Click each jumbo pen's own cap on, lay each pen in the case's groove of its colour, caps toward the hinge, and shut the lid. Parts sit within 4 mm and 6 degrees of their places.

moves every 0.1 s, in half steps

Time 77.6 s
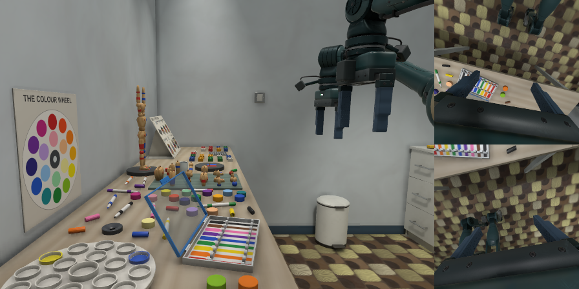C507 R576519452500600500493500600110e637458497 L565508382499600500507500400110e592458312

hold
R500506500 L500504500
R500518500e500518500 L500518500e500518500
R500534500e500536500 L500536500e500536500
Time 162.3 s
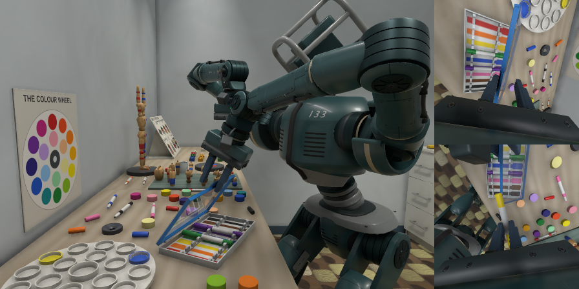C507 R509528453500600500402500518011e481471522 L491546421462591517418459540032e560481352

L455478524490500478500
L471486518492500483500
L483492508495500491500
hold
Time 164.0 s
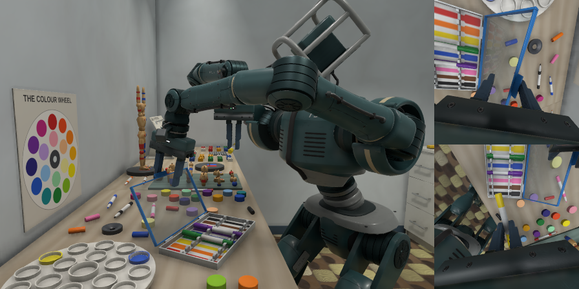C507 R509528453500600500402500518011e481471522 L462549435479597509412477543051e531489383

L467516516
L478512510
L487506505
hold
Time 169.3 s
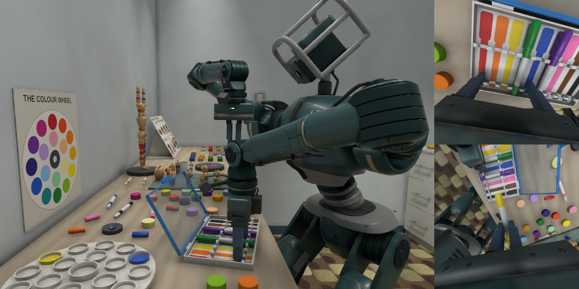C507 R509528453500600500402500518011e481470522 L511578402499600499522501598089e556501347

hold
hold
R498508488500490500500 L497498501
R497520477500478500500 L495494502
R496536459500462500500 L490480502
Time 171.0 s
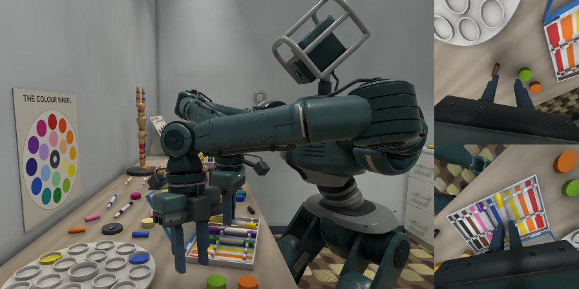C507 R504568408500600500467500405011e476499476 L486566359507599486583502556034e554501348

R496526468499470502500 L474500454498524495500
R498512484500486500500 L488500477498514499500
L496500494
hold
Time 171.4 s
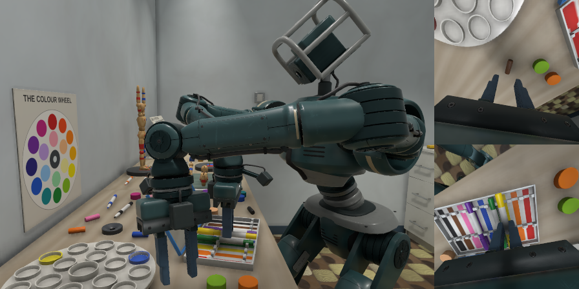C507 R503572403500600500481500402011e477501472 L483566353508598484589500546034e552502349

hold
R496504500 L500512500e495500502
R492510499 L499528502e495506502
R492516499499500497500 L500544504
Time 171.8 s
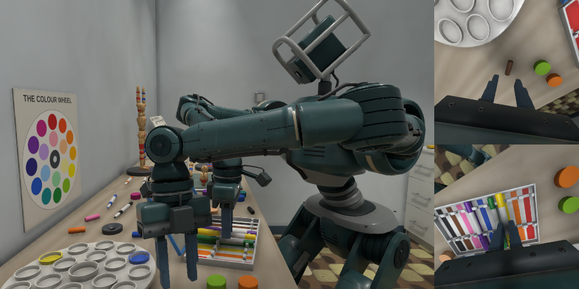C507 R502573403500600500480500402011e477502472 L483568353508598484589501546034e551503350

R494520498 L503550503
R496524498 L503546503
R498524499 L501538503
R500518500 L499526502
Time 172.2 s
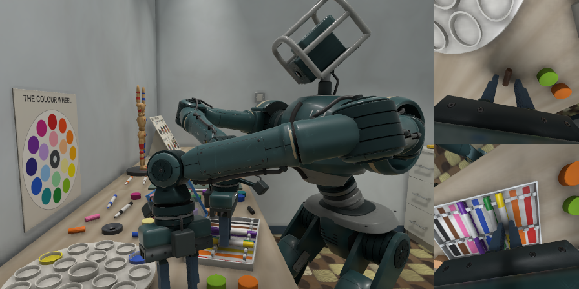C507 R501577403501600500481500402011e476505472 L483577354508598484589501546034e551507350

R500512500 L500516500
hold
R500502500
R500500500500500500510 L500500500501500498466
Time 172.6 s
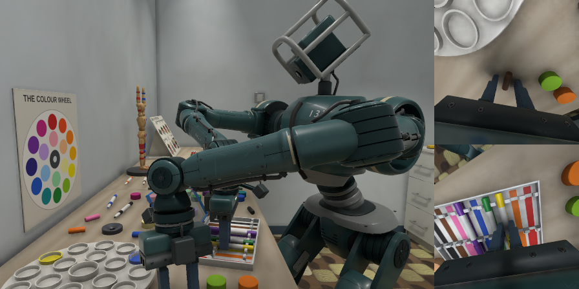C507 R501579403501600500481500402011e476506472 L483580354508598484589501546034e550508350

R500500500500500500505
L500500500500500500500
hold
hold
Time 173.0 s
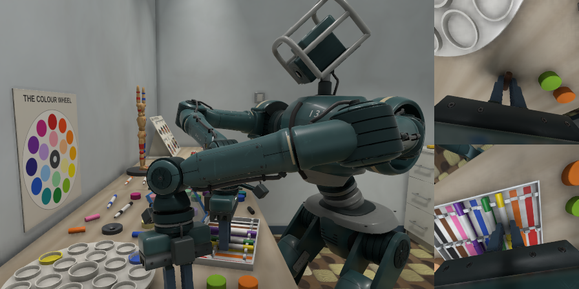C507 R501579403501600500481500402016e476506472 L483580354508598484589500546014e550508350

hold
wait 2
R500494500 L500486500
R499486502 L500470500
R499466508500504500500 L501452503500498500500
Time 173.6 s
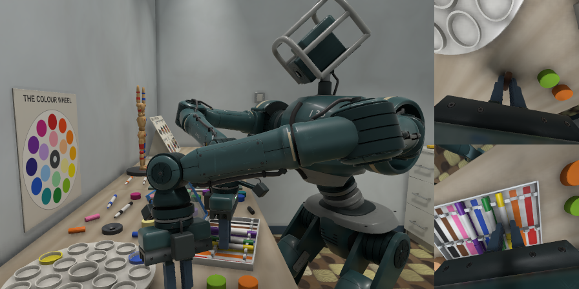C507 R501578403501600500481500402016e476505472 L483577354508598484589500546014e551507350

R497450518500512500503 L504444506502494501500
R491440542500528500500e488456543 L507452514506488502500
R486436568502546501504e482448568 L511464520508482501500
R482436594502562501500e480446594 L513478525510478502500
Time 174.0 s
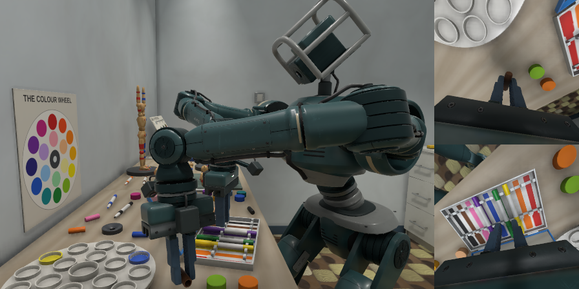C507 R500566412501600499461500408023e474497481 L484567356508599488585500553014e553502348

R479442611500572500504e481454611 L514486528510476502500
R477444616503578499500e489456623 L516490529513476501500
R477444616503580499504 L514488530513476501500
R478444619503580499500 L514490528511476500500
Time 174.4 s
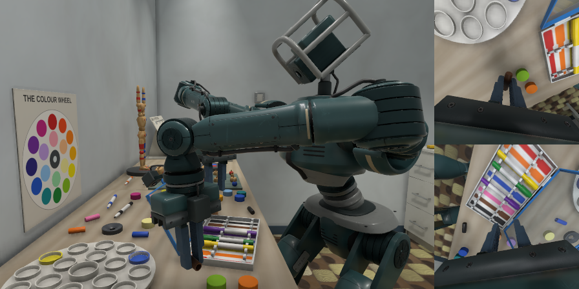C507 R495553435501600499419500442031e471487506 L488565362508600498574496567014e556502346

R476446618502580501503 L514490528511474500500
R471454620503582499500 L516490529511474500500
R464464617503584499500e538502631 L516490529513476499500
R453478617503586499500 L516490529512476498500
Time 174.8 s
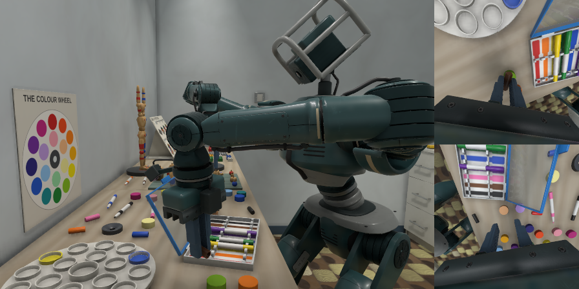C507 R490544457501600499400501490034e477486535 L490563368507600506562491578014e559501344

R445490616503588499500 L516490529512476498500
R438498615503590499500 L514490528512476497500
R437500614504592502500 L514488528512476497500
R437500614504592502500 L516490529510476496500
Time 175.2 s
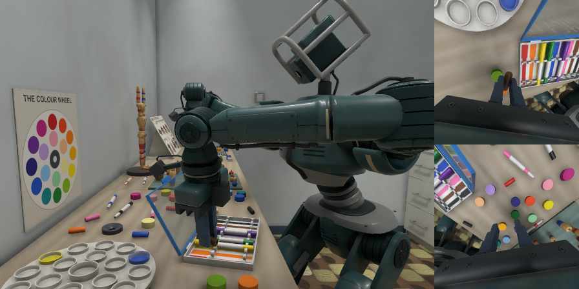C507 R477542485501600499419501559034e487496559 L494560374507598518545481587014e562502343

R436500616502592501500 L516490529511474494500e513492495
R434502615502592501500 L514490528511476494500
R433502617503592499500 L514490528511476494500
R431506612503590499500 L516490529511476494500
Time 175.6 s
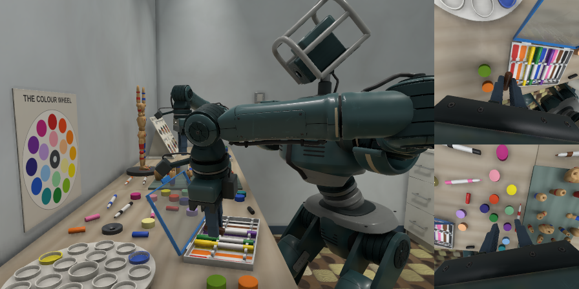C507 R463542509501600499473501596034e499509572 L497558381506596527528473592014e565500341

R429516607502588501500 L516488529512476492500
R420530601502586501500 L514488528512476492500
R415540594502584501500 L514490528512478492500
R411548588502582501500 L516490529512478492500
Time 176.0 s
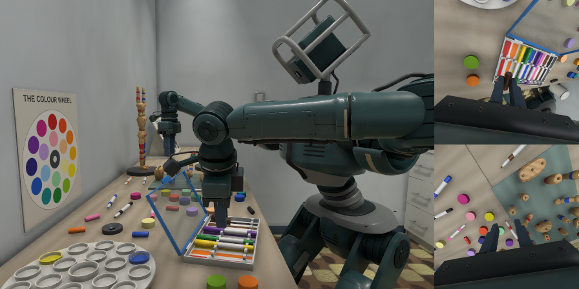C507 R449546528501600499528501596034e503514575 L500556386506594535512465593014e567501340

R410554586502582501500 L516490529512478492500
R408556585502580501500 L514490528513478490500
R408556585502580501500 L514490528511478489500
R412554580503576499500e459472469 L514490528511478489500e504500500
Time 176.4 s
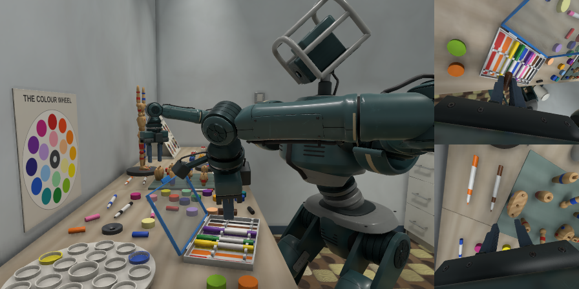C507 R428559548501600499582500558034e499512572 L504554393505589545492456589014e570501339

R421548575502572501500 L513490525511480489500e513498495
R436534560503556503500 L510492517509486493500
R457528540504538502500 L508494512506490496500
R478514521502518501500 L504498506
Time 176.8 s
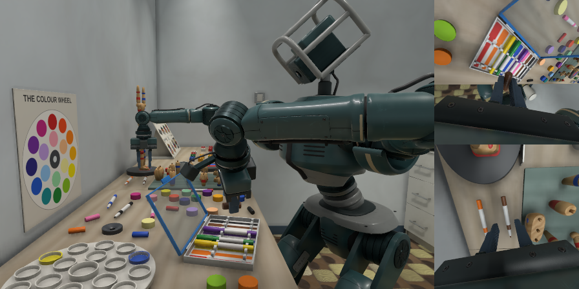C507 R415566560500600499598500520034e490508565 L506552397504586551479451584014e572501338

R492504508 L501500503501498498500
hold
hold
R501512503
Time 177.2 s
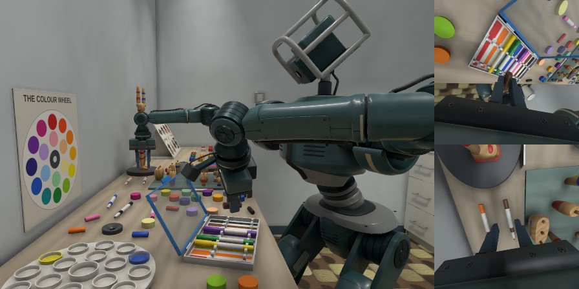C507 R415567561500600499598500518034e489508564 L506552397505586552478450584014e572501338

R503526503500502500500
R505542504
R505550504
R505548504
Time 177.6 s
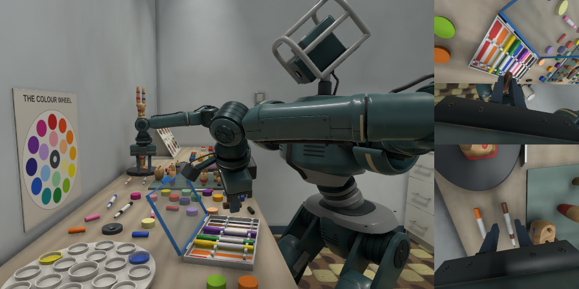C507 R415575562500600500598500517034e490510564 L506552397505586552478451584014e572501338

R504540502
R502528501
R500516500
R500506500
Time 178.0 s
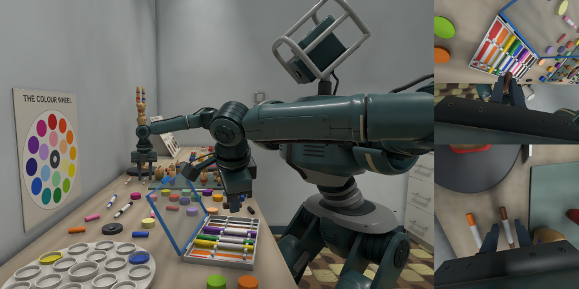C507 R416581562500600500598500517034e489511564 L506552397505586552478451584014e572501338

R500502500
hold
R500500500500502500466
hold
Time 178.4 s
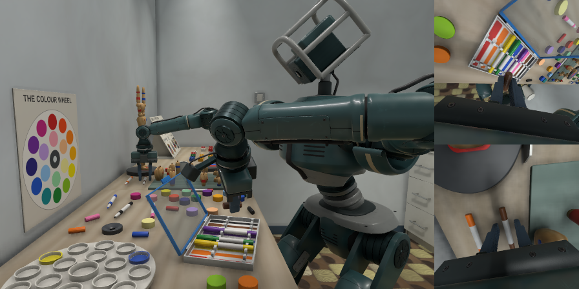C507 R416581562500600500599500517028e489511564 L506552397505586552478451584014e572501338

hold
hold
hold
hold
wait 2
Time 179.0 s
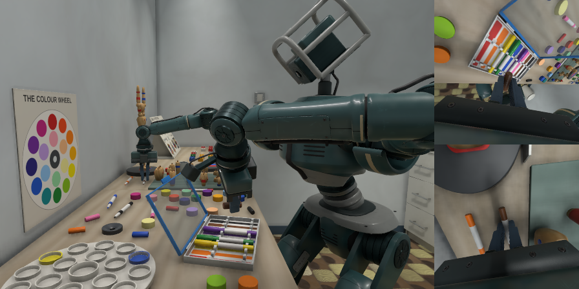C507 R416581562500600500599500517011e489511564 L506552397505586552478451584014e572501338

R500486500 L499498502
R500468500502498501500 L496498505502502501500
R503442497500494500500 L492496508504502502500
R508420491500490500500 L491494511506502500500
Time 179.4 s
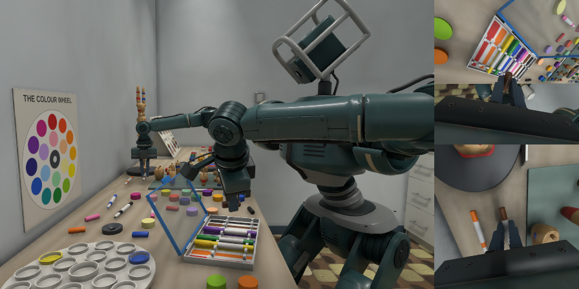C507 R416575562500600500598500518011e491510565 L506551398505585553479449584014e571501338

R517400479500480500500 L490492513506504500500
R527390468498468499500 L490494513506504500500
R534384460498460499500 L487494514508502501500
R539386454498454499500 L487492514508502501500
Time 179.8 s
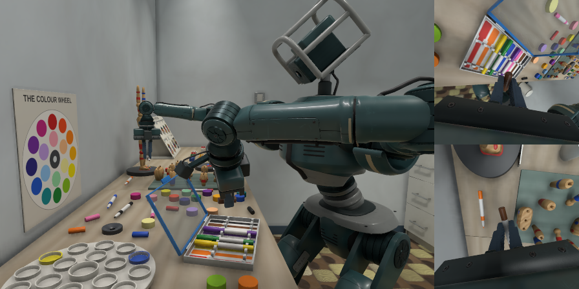C507 R421552556500600499592501539011e495508569 L503550401506582557481445581014e569502339

R545402445496448498500 L487492514507504503500
R551420437496440500500 L489494515506504502500
R560452425496428500500 L487494514506502500500
R568476416493416501500 L487492514508502501500
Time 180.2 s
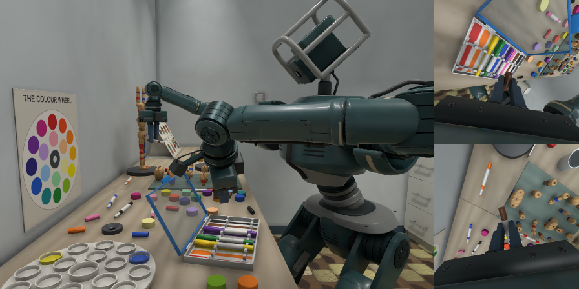C507 R432535543500600496567503574011e497508570 L501548404506579561484441579014e566503340

R575494410493412501500 L487492514508502501500
R576500406492410503500 L490492513508502501500
R577504405492410503500 L490494513506504500500
R577504405492408503500 L487494514506504502500
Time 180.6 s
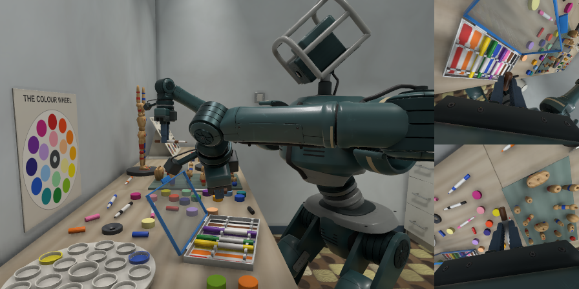C507 R447534523500600492509508599011e499510572 L498547407507576565486436576014e563505341

R577504405491408505500 L487492514507502503500
R577502405491408507500e494484493 L489492515508502501500
R577502405492408508500e488478488 L489494515506504500500
R578502403492408509500e480472481 L487494514506504500500
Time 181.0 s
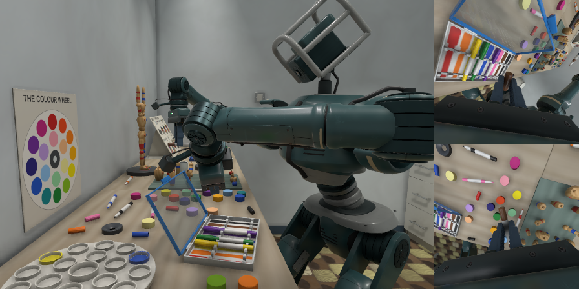C507 R463534504501599488444511582011e498507571 L496545410508573568489433573014e560506343

R577504405492410509500e475470476 L488494512508502501500
R577502405492410509500e470460468 L490492513507502503500
R577504405491410511500e467456460 L493496512
R577504405491408511500 L495498511504500502500
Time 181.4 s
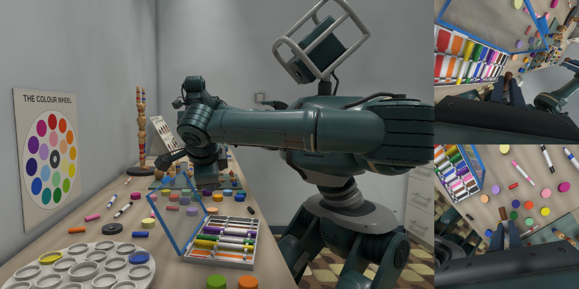C507 R479534484501599483405506531011e492499564 L494544413508570571491429570014e558507344

R577504405490410513500 L499500508
R578504403490410513500 L504504506
R577508405489410515500e459450417 L505506504
R579512405491408516500e460450405 L507506505
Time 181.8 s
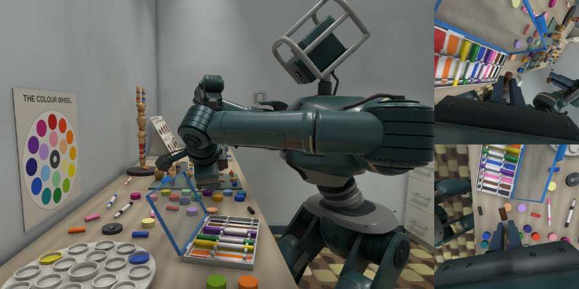C507 R495535464502598479406494466011e483489549 L494544415508569572491428569014e558508344

R577516405490410518500e461458392 L506506507
R577518405490412518500e466466381 L504506506
R577518405490412519500e473472374 L504506506
R577518405490412519500e482480369 L505506504
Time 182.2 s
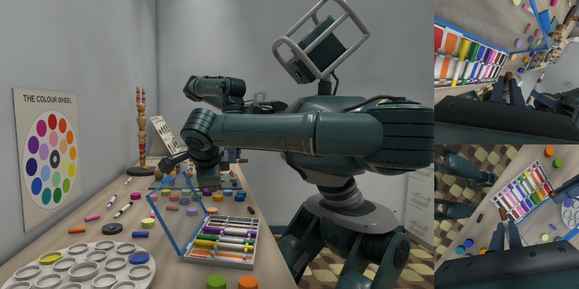C507 R511538444502597474448479417011e476480525 L495546416508569572491428569014e558508344

R575520406490414519500e491488368 L505504504
R568522411490422518500e499496378 L504504506
R550526428492438514500 L506504507
R527530446493458510500 L504506506
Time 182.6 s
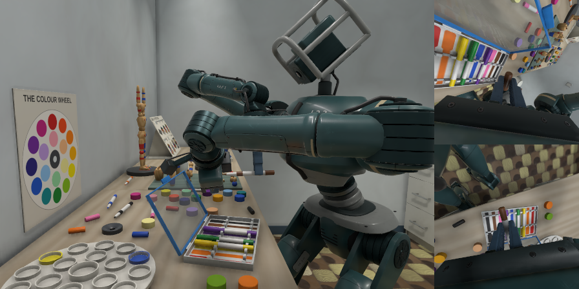C507 R525543426503596471502471404011e476479500 L496547417507569572491428569014e559508344

R508528466496478505500 L502504505
R499522482
R496512494 L502500501
hold
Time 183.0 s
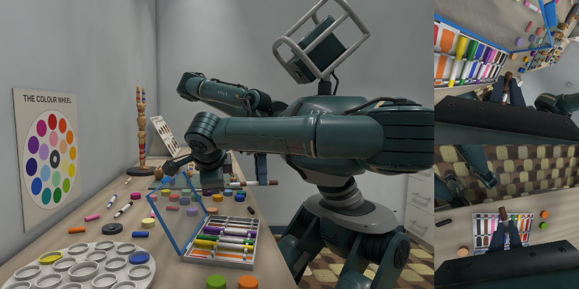C507 R525547422504595469512469406011e475482495 L496547418508569572491428569014e559509343

R500500500
hold
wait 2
L500498511501500498500
R498500499 L499496517
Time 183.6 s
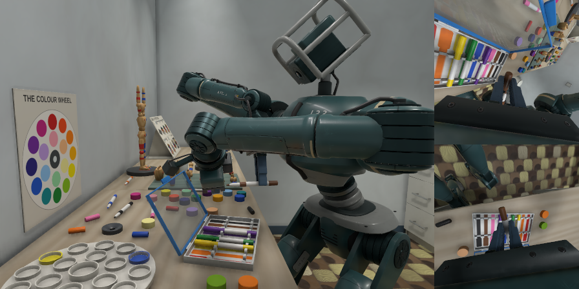C507 R525547422504595469512469406011e475482495 L496547419508568573490428569014e559509344

R494500500 L503498514
R490500498 L508498506
R487500499 L513500501
R486500498 L515500500
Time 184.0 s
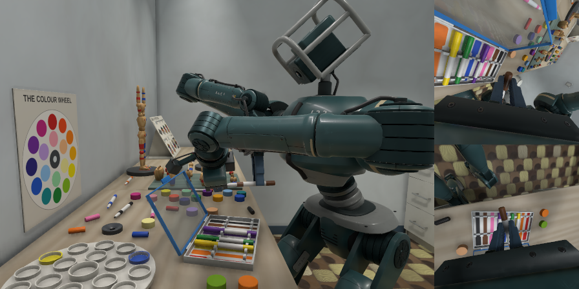C507 R523547421504595469512469406011e474483496 L498547420508568573490428569014e559508343

R484500497 L516500503
R484500497 L518500503
R484500497 L516500503
R486500498 L514500502
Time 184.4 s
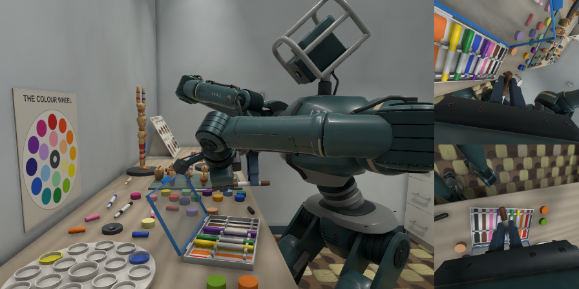C507 R520547421504595469512469406011e474484498 L501547421507568573490428569014e561508342

R486500496 L514500502
R482500497 L520500504
R476500496 L526500506e508490497
R469500496 L529500508e508490497
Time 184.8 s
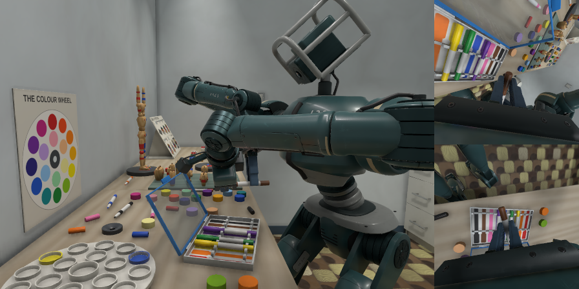C507 R520547421507595470514469406011e473485498 L502547420504569573490428569014e563507341

Le503498499
L529502508
hold
hold
R480502496 L519504506
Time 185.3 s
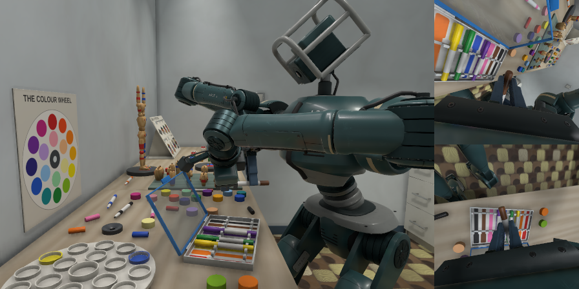C507 R519547421508595470514469406011e473485499 L502546420503569573490428569014e564507341

R486502496 L513504505
R492500499 L508504506
R496500500 L503502503500504494512
R498498499
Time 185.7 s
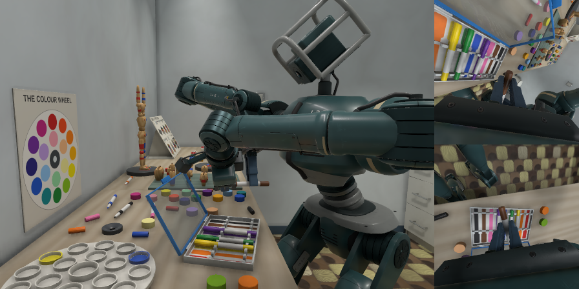C507 R519548421505595470512469406011e473485498 L502547421507568573491428569018e562507342

hold
hold
hold
hold
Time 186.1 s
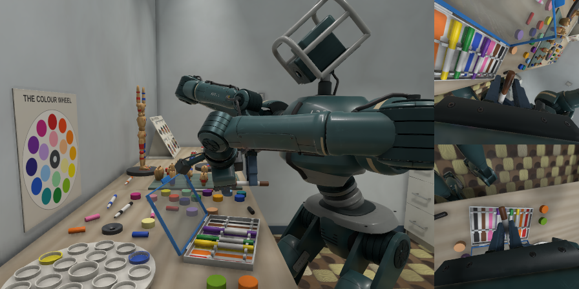C507 R519547421504595469512469406011e473484498 L502547421508568573490428569026e562507342

R500504504 L498490490
R498512510502502501500 L494482478500500500506
R495534522511510500500e499502497 L487480464
R490558533520520498500e501504487 L479486458500500500503
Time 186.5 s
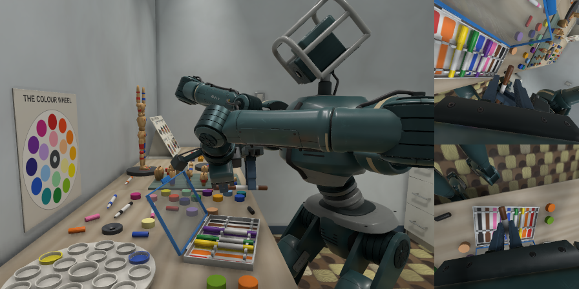C507 R518552424503597474508474404011e473485498 L501544415508568573490428569034e563507341

R484582543531532498500 L468506463
R479596550538538498500 L464524472
R482580542532534501500 L469530480
R488554529523524503500 L479522489
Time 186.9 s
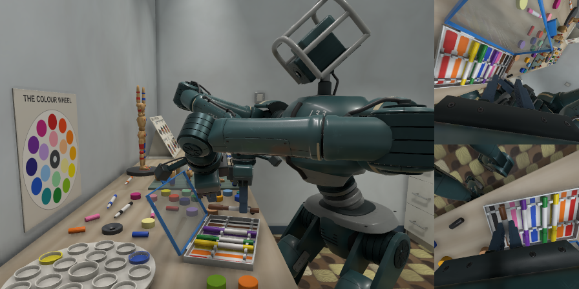C507 R514570433500600497483497401011e472489492 L494548410508568573490428569034e560509343

R494528515512512503500
hold
L500500500
hold
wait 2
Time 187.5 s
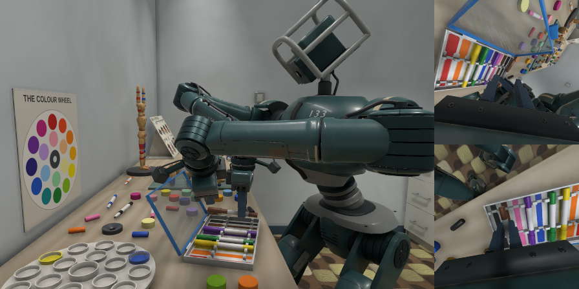C507 R514572434499600500480500402011e472491490 L493548409508568573490428569034e559510343

R498504499
R499510497499502497500
R500518496500502496500
R499520497500500496500
